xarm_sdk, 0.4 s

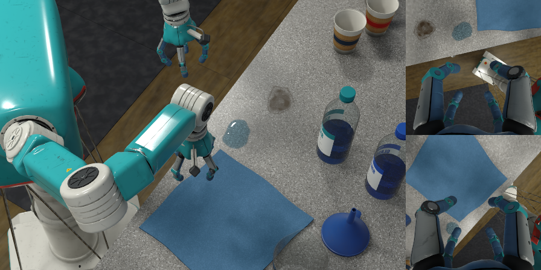R 369 -328 195, -1 -1 -100, -57 82 -1, 77, tips 0 -47 123, 43 0 123, 0 43 123, -43 0 123. L 411 -49 225, 8 -16 -98, -22 -97 14, 73, tips 0 47 124, 39 0 124, 0 -39 124, -39 0 124. Camera 214 -1125 1468, 12 56 -82, 97 -23 -1
right.set_servo_cartesian([368.6, -328.2, 195.0, -179.7, -0.6, -145.4])
right.set_gripper_position(517)
right.move_thumb(0.0, -46.7, 123.3)
right.move_index(43.1, 0.0, 123.4)
right.move_middle(0.0, 43.4, 123.4)
right.move_ring(-43.4, 0.0, 123.4)
left.set_servo_cartesian([410.7, -48.7, 225.0, 172.0, -6.5, -12.0])
left.set_gripper_position(490)
left.move_thumb(0.0, 46.8, 123.6)
left.move_index(39.2, 0.0, 123.6)
left.move_middle(0.0, -39.2, 123.6)
left.move_ring(-39.2, 0.0, 123.6)

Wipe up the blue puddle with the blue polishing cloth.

right.set_servo_cartesian([410.0, -299.4, 142.9, -179.8, -0.4, -128.4])
right.set_gripper_position(367)
right.move_thumb(0.0, -40.4, 122.1)
right.move_index(36.2, 0.0, 122.2)
right.move_middle(0.0, 35.2, 122.2)
right.move_ring(-35.2, 0.0, 122.2)
left.set_servo_cartesian([407.7, -45.6, 219.8, 168.6, -9.8, -17.1])
left.set_gripper_position(306)
left.move_thumb(0.0, 33.3, 121.6)
left.move_index(21.5, 0.0, 119.6)
left.move_middle(0.0, -21.5, 119.6)
left.move_ring(-21.5, 0.0, 119.6)
